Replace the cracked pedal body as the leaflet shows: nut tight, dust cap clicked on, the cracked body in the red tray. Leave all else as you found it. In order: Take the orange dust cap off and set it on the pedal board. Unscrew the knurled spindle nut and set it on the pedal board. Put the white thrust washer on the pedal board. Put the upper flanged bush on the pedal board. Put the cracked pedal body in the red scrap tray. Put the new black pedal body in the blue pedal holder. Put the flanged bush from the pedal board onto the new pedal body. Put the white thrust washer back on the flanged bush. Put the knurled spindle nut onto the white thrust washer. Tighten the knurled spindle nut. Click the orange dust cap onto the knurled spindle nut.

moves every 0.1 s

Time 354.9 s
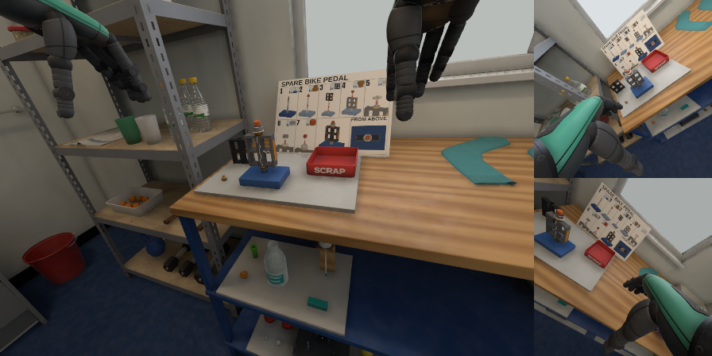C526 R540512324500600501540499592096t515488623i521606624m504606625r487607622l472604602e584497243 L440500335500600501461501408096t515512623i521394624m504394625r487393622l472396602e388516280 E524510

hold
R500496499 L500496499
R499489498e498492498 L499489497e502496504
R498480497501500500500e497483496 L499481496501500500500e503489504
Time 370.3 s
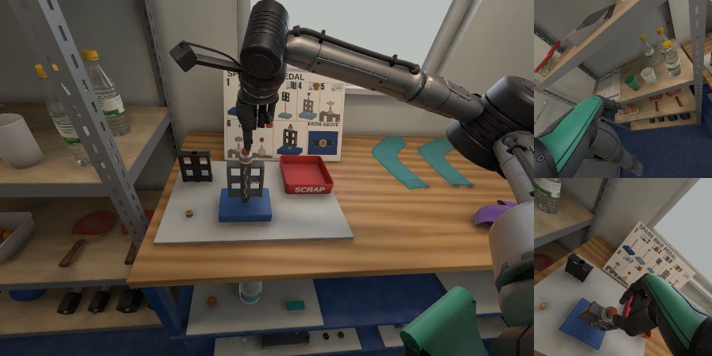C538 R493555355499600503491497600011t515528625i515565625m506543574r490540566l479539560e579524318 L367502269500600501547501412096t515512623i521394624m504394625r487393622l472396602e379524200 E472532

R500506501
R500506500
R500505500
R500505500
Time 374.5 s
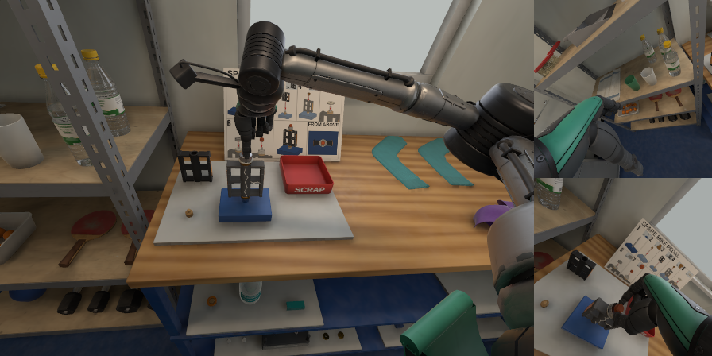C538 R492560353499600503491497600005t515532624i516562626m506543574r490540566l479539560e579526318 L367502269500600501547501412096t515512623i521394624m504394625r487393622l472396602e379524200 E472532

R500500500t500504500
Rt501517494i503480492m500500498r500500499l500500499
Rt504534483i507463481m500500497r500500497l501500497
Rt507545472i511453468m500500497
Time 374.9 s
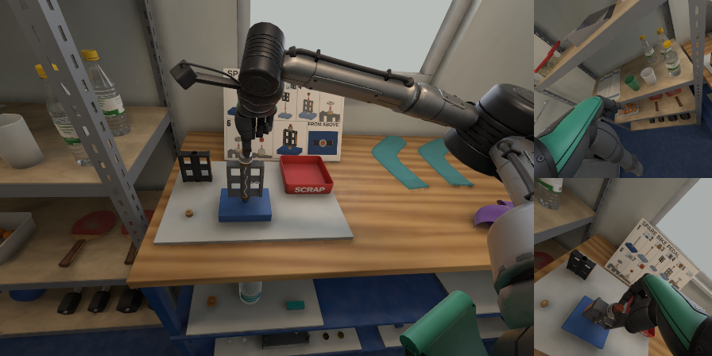C538 R492560354500600503491497600001t515535624i516560625m506544573r490540565l479539559e579526318 L367502269500600501547501412096t515512623i521394624m504394625r487393622l472396602e379524200 E472532

Ri511455469m500500497r500500497l501501497
Rm500500497r500500497
Rm500500497r500500497l500500498
Ri511455469m500500497r500500497l500500498
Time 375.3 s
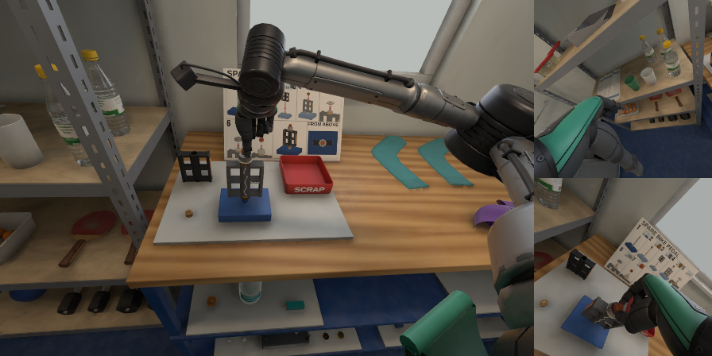C538 R492560353500600503491496600000t514537623i516559625m506544569r490540561l479540555e579526318 L367502269500600501547501412096t515512623i521394624m504394625r487393622l472396602e378524200 E472532

hold
Rm500500497r500501497l500501498
hold
Rt509542473m500500497l500501498
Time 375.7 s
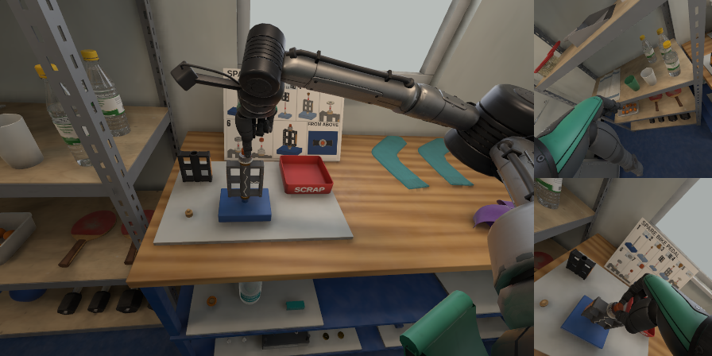C538 R492560353499600504491496600000t514537623i516559625m506544566r490541558l478541553e579526318 L367502269500600501547501412096t515512623i521394624m504394625r487393622l472396602e378524200 E472532

R499497500
R500494499m500501498r500501499
R500492500
R499491500
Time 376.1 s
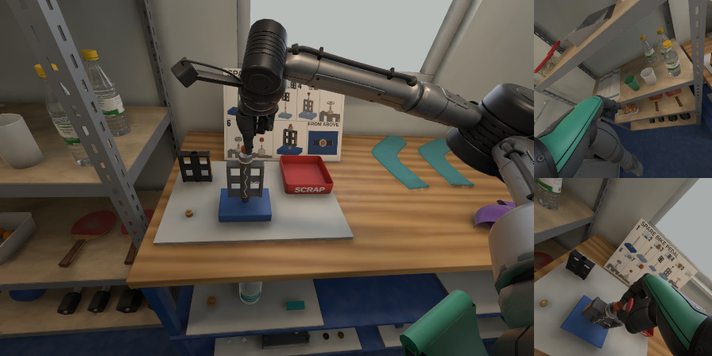C538 R493559353499600503491496600000t513540622i516560625m507545563r490542557l478541552e580526318 L367502269500600501547501412096t515512623i521394624m504394625r487393622l472396602e379524200 E472532

R499494500t510537476i511454468r499501499l500501499
R500496499t511525483i507473479
R500496500t510518489i502491495r500501499
Rt504482512i494525516m500498512r500498510l501497509
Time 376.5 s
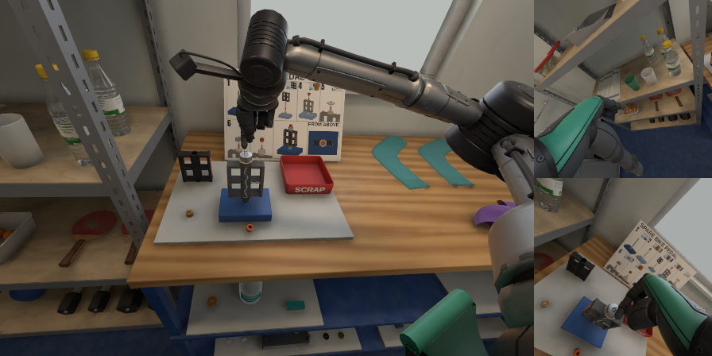C538 R492557353499600503491497600000t510558613i521530611m506546563r490543556l478542551e579525318 L367502269500600501547501412096t515512623i521394624m504394625r487393622l472396602e379524200 E472532

Ri495523514
Ri496517510
Rt506490505i498511506
hold
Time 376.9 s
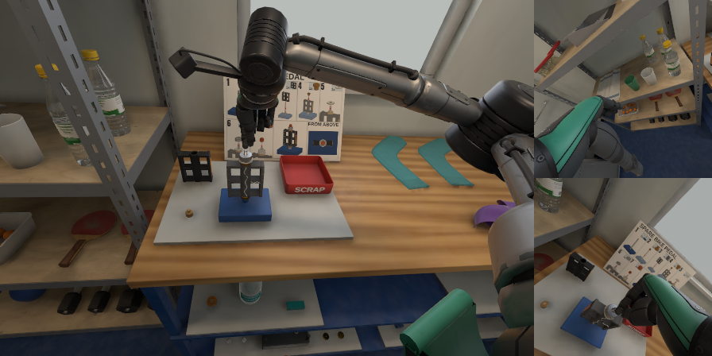C538 R492556353499600503491497600000t508551620i518541622m506544574r490540566l479539560e579525318 L367502269500600501547501412096t515512623i521394624m504394625r487393622l472396602e379524200 E472532

Rt507491504
R501499500t506493503i499508503
R506495500i500508503
R514490499
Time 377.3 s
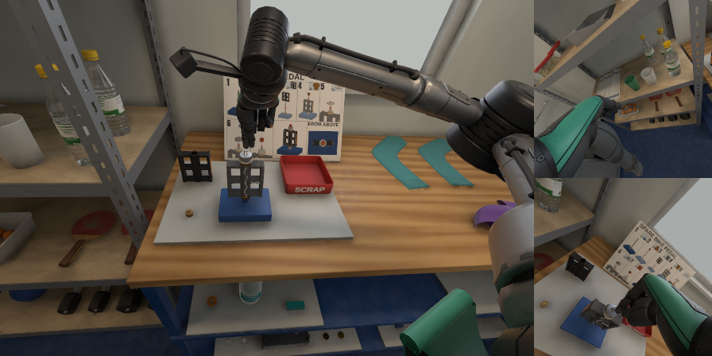C538 R493556353499600503491497600000t508549621i518543623m506544574r490540566l479539560e580525318 L367502269500600501547501412096t515512623i521394624m504394625r487393622l472396602e379524200 E472532

R529492499
R543496499t505494502
R551499498i500507502
R554501498
